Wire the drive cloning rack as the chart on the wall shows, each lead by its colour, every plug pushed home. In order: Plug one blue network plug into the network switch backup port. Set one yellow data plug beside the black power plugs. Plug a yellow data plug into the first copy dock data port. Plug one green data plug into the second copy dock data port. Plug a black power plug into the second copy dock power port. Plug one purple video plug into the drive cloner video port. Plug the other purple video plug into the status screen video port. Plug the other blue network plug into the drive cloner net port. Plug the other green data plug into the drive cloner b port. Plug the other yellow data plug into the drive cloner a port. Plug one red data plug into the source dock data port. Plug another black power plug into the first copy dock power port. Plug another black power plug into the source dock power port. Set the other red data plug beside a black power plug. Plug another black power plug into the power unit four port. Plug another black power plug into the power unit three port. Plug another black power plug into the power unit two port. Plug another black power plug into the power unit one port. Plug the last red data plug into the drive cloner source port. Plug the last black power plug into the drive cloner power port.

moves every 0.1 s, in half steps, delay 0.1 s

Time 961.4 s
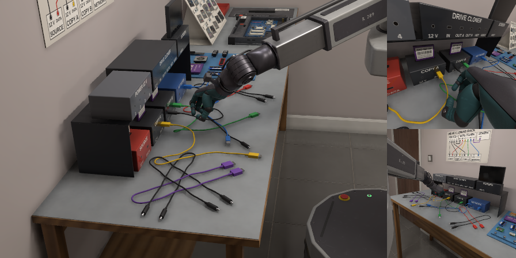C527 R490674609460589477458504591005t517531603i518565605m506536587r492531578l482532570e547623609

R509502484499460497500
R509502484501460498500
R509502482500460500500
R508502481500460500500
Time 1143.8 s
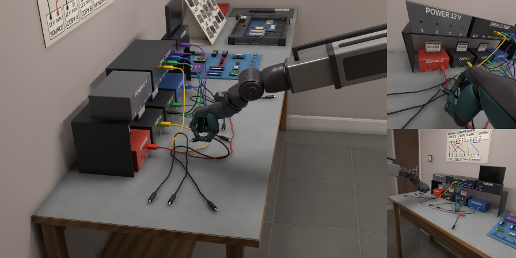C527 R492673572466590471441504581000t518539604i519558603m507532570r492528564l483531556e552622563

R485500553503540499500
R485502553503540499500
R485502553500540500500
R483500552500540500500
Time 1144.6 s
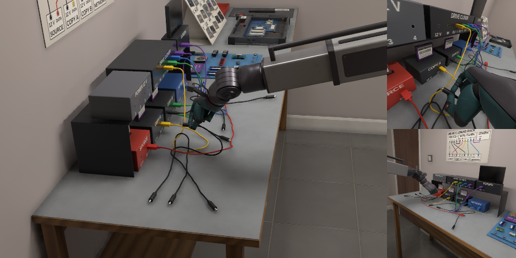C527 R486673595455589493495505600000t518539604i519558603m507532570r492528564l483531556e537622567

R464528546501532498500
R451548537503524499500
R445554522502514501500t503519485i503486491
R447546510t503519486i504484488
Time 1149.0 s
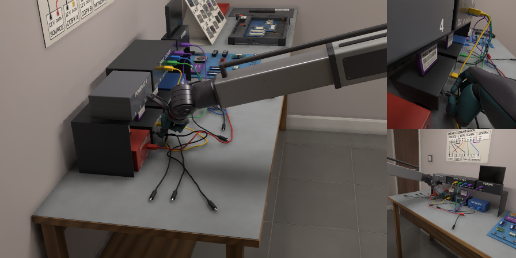C527 R463685606452587507523505597000t514538605i520557602m507532570r492528563l483531556e507634571

R489502499
R488500501
R487500502
R486502504
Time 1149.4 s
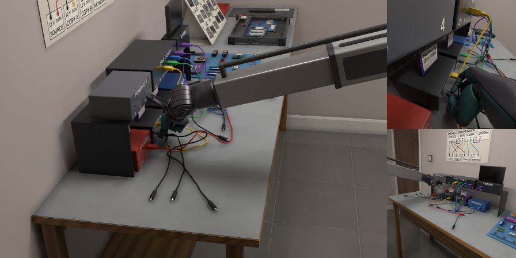C527 R462685606452587507523505597000t514538606i520556602m507532570r492528563l483531556e506634571

R491504504t506518487i502489493
hold
R502504505
R510504503i503488491
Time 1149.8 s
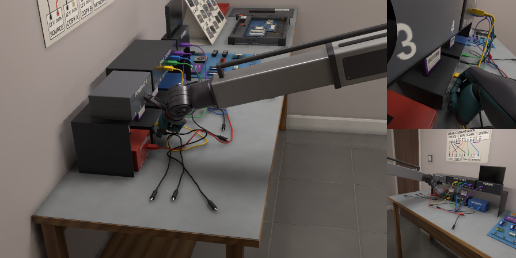C527 R460685605452587507523505597000t514544602i521551600m507532570r492528563l483531556e505634571

R514504503t507518487
hold
hold
hold
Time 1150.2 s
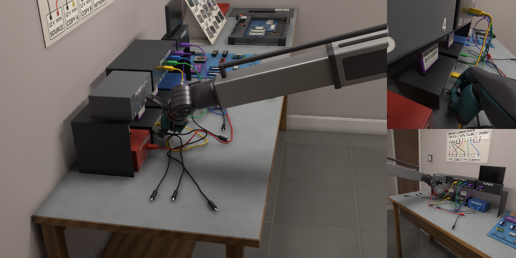C527 R462685605452587507523505597000t514544602i520551601m507532570r492528563l483531556e507634571

Rt507516489i503489492m500500501r500501500l500500502
R503502504500500500500t505506497i501497498m500500503r500500503l500501504
Rt504494502i499509503m500502511r499501510l500501511
Rt503488501i498514504m500501513r499501507l500501512
Rt502490500m500502511r499501505l500501510
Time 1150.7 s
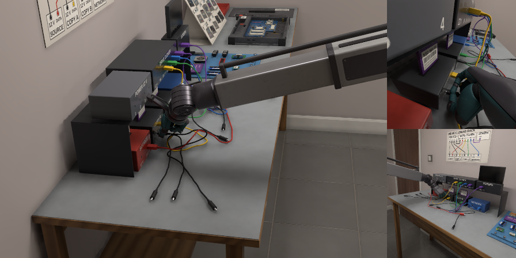C527 R463685605452587507523504597000t516541604i521553600m507533576r492529570l482531562e507635571

Rt501491501i498513505m499503508r500501503
Rt501496500i497512505r500501503
Ri498505502r500501503
R504496500t500499500i499500500r500501502l500501502
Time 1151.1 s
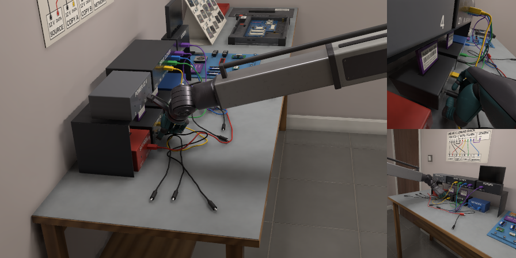C527 R462685605452587507523505597005t518531604i518567605m506536587r492531576l482532569e507635571

R513484498i500497499
R525474491
R543468487
R546472491499498502500i500499500
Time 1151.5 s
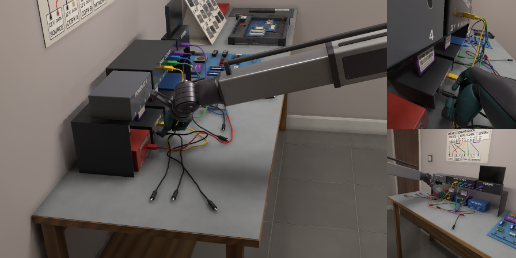C527 R466681604452587507523505597005t518530604i518565605m506536587r492531578l481532570e510632570

R531476501501498503500
R510488507501498503500
R490506510
R482514508
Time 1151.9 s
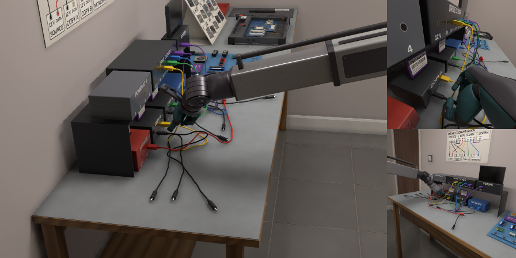C527 R472677603450587507521505598005t517531604i518565605m506536587r492531578l481532570e518628569

R488510505
hold
hold
hold
hold
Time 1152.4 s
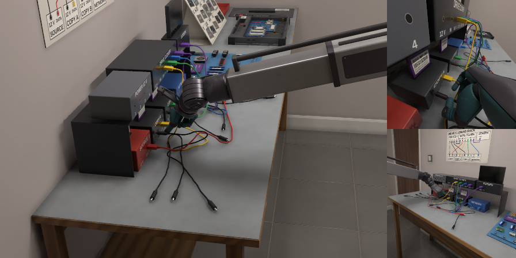C527 R469679604450587507521505598005t517531604i518565605m506536587r492531578l481532570e515630570

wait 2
R491506504t500497500i500503500
R483514507501500498500t500496500
R478522507t500497500
R478524507499500497500
R486524504
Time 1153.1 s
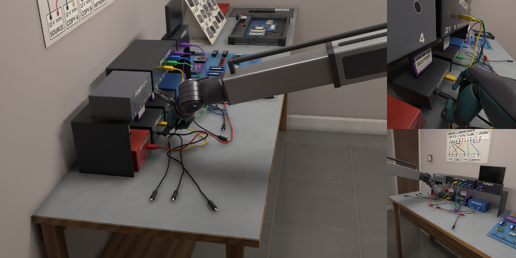C527 R467681605451587507521504598009t517528604i518567605m506536587r492531578l481532570e512632570

R495522502
R499512502
hold
hold
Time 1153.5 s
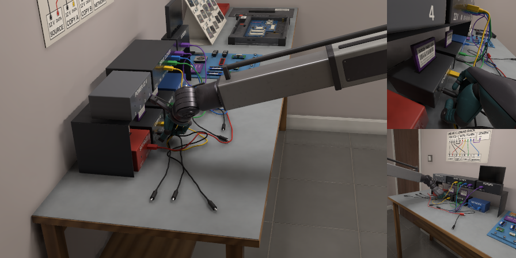C527 R464686605452587507521504598010t518527604i518568605m506536587r492531578l481532570e510636571

Rr499500500
Rt500502500i500498500
Rt500505500i500495500
hold
Ri500495499
Rt500502500i501495499
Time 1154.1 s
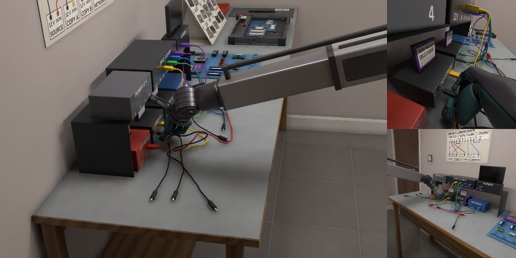C527 R465686605452587507521504598003t518531604i518564605m506536587r491531578l481532570e510636571

Ri501495499
Rt500502500i501495499
Rt500503500i501495499
Rt500504500i500498499
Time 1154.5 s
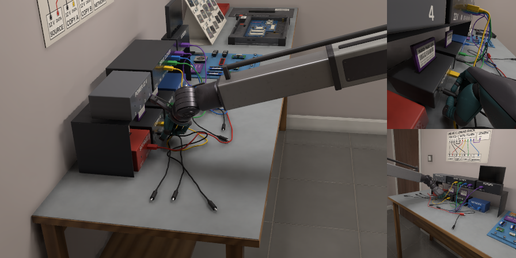C527 R465686605452587507521504598000t518533604i519559604m506536587r491531578l481532570e510636571

Rt500503498i500496498m500500499l501500500
Rt501511494i502489493m501499496r501499497l502499497
Rt502518489i504483487m501498496r501499496l502499496
Rt503520488i505481486m500498496
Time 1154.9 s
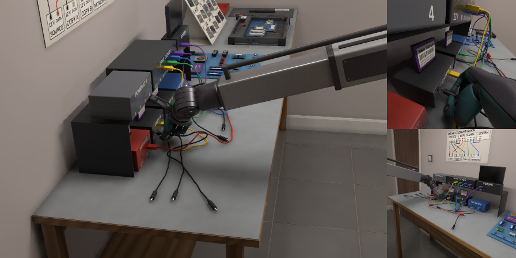C527 R464686605452587507521504598000t518536604i519557604m506536585r491531577l482532569e510636571

Rt502518489i504484488m500498496r500499496l502500496
Rt502513493i503488492m500498496r500499496l502500496
Rt501510495i502491495m500499496r500499496
Rm500499496r500499496l501499496
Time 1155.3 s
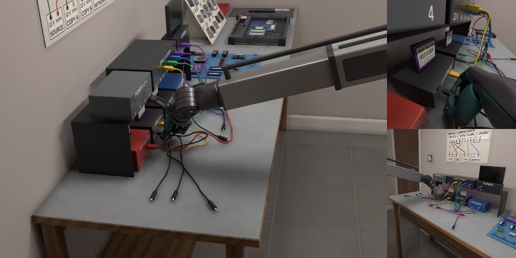C527 R465686605452587507521504598000t518536604i519556603m507533580r492530572l483531564e510636571

Rt501510494m500499496r500499496l500499496
Rm500499496r500499496
Rm500499496r500499496l500500497
Rm500499496r500499496
hold
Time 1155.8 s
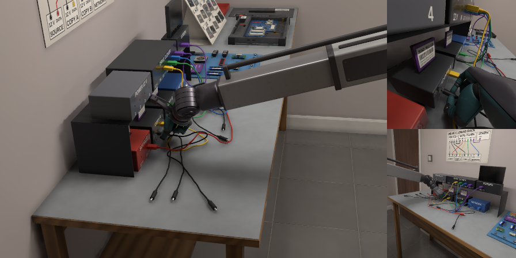C527 R465686605452587507521504598000t517536605i519556604m507532574r492528567l483530558e510636571

Rm500500497r500500497l500501499
hold
R496500503
R492500502
R489500503t501511493i502489493m500501499r499501498
R486500504t502513492i503487491
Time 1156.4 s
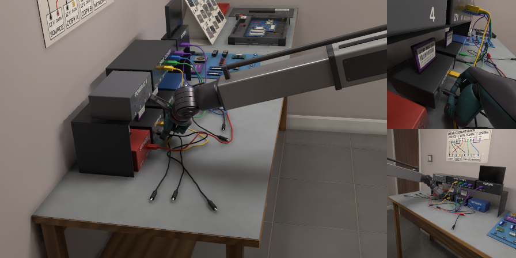C527 R464686605452587507522504598000t517536605i519556604m507532571r492528564l483531557e509636571

R484500505t503515491i503486490
R482500504t504517489i503484488
R482502504500498500500t504518487i504483487
R482502504t504520486i504482486
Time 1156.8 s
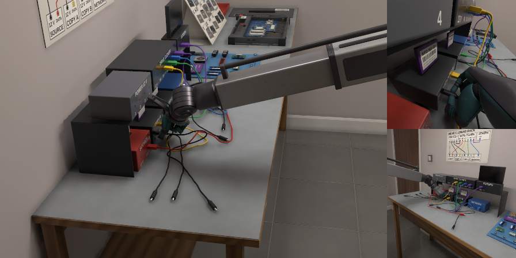C527 R463686606452587507522504598000t516537604i519556603m507533570r492529564l483531556e508636571

hold
hold
R493504501
R501504498
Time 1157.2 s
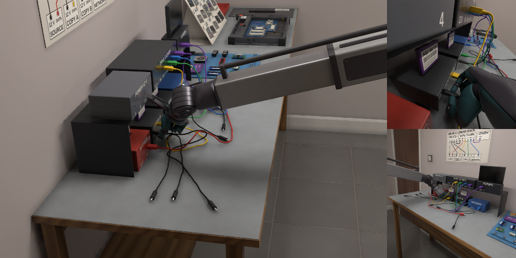C527 R462686606451587507521504598000t514537604i519556603m507533570r492529564l483531556e507636571

R503504499
hold
hold
Rt504519487r500500499
Rt503514490i502488491m500500503r500500503l501499504
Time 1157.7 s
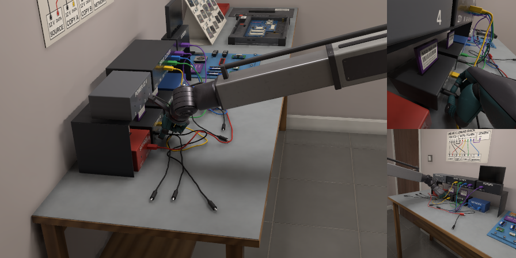C527 R463686606451587507521504598000t516537604i520556603m507533570r492529564l483531556e508636571

Rt502503496i500499498m500502510r500499506l500500505
Rt501495501i498508502m500502513r499501509l500501512
Rt501493501i498509502m499503512r499501507l500501508
R499500502t501492502i498508502m500501506r500501505l500501505
Rt501496500m500501503r500501503l500501502
